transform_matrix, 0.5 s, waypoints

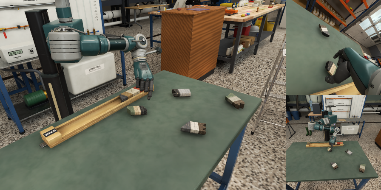R 470 -369 89, -10 -4 -99, 33 -94 0, 49, tips 15 3 124, 15 90 125, 6 44 74, -10 40 66, -21 39 60. Base. Camera 454 -1128 504, 1 87 -49, 100 -2 -3
matrix: 0.938 0.330 -0.103 0.470 0.328 -0.944 -0.036 -0.369 -0.109 0.000 -0.994 0.089; gripper: 0.049; thumb: 0.015 0.003 0.124; index: 0.015 0.090 0.125; middle: 0.006 0.044 0.074; ring: -0.010 0.040 0.066; little: -0.021 0.039 0.060
base: 0.000 0.000 0.000

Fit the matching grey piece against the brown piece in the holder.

matrix: 0.953 -0.067 0.297 0.545 -0.062 -0.998 -0.028 -0.444 0.298 0.008 -0.954 0.089
